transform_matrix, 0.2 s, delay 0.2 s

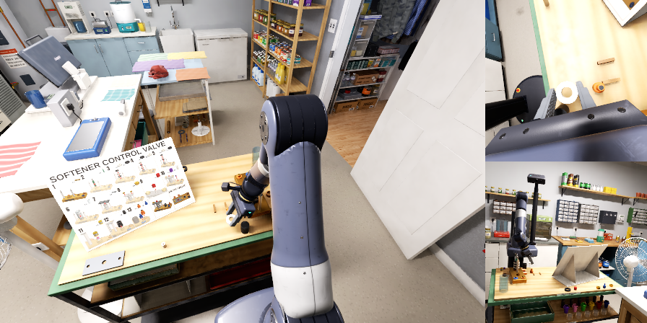R 438 67 79, -3 47 -88, 100 7 0, 41. Base. Camera 21 133 759, 71 -19 -68, -25 -97 0
matrix: -0.056 0.998 -0.033 0.438 0.882 0.065 0.467 0.067 0.468 -0.003 -0.884 0.079; gripper: 0.041
base: 0.000 0.000 0.000

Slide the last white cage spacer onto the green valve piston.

matrix: -0.057 0.998 -0.035 0.476 0.882 0.066 0.467 0.012 0.468 -0.004 -0.884 0.147; gripper: 0.031
